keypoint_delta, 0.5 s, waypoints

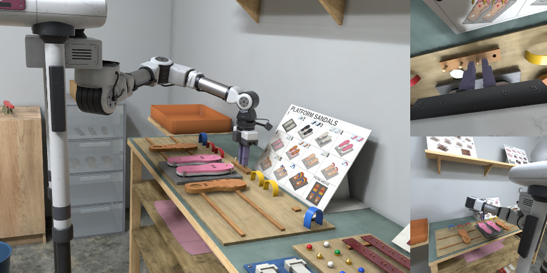R 165 463 1489, 0 100 -1, 37 -1 -93, 15. Base. Camera 508, 1 25 97, 100 -6 0

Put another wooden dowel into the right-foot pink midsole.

R500500500505499487495500514 B500500500
